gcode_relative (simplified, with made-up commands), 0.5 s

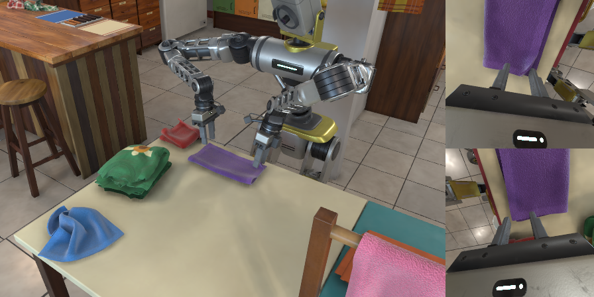R 280 -210 888, 5 15 -99, 100 7 6, 40. L 281 15 877, 25 -12 -96, -97 -6 -25, 40. Base. Camera 1223 538 1659, -67 -48 -56, -59 81 1

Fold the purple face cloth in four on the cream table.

T1 G91 G1 X7.0 Y0.2 Z22.0 A-4.5 B1.4 C-5.3 S39.8
T2 G91 G1 X-20.9 Y7.1 Z-0.7 A-1.3 B6.2 C0.0 S40.4
